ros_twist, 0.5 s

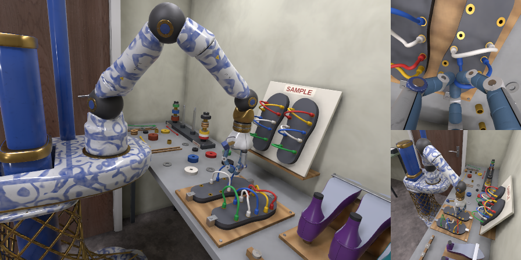R 447 -254 102, 0 0 -100, 19 98 0, 3, tips 0 -10 146, 9 4 145, -8 3 145. Base. Camera -50 -770 451, 50 82 -29, 86 -50 9

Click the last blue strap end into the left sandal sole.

twist: {linear: {x: 0.002, y: 0.006, z: -0.016}, angular: {x: -0.01, y: 0.02, z: 0.00}}
gripper: {position: 0.010}
thumb: {thumb_x: 0.000, thumb_y: -0.026, thumb_z: 0.012}
index: {index_x: 0.030, index_y: 0.018, index_z: 0.018}
middle: {middle_x: -0.033, middle_y: 0.020, middle_z: 0.021}
cmd_vel: {linear: {x: 0.000, y: 0.000}, angular: {z: 0.000}}
